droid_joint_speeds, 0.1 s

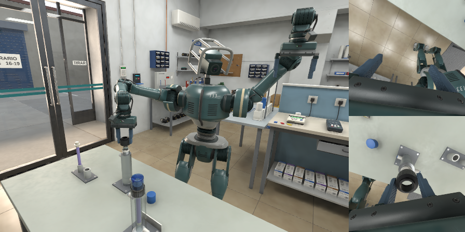R joints 114 52 -113 96 -76 85 -159, 481 -280 243, 0 0 -100, 35 -94 0, 46. L joints 14 142 12 85 144 -115 7, 273 396 570, 0 0 -100, 0 -100 0, 110. Torso joints 417. Base. Camera 1137 246 593, -89 -37 -26, -39 92 2

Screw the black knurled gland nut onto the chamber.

[-0.09, -0.01, -0.02, 0.01, -0.06, -0.09, 0.02, 0.65, 0.00, 0.00, 0.00, 0.00, 0.00, 0.00, 0.00, 0.00, 0.000, 0.000, 0.000, 0.00]
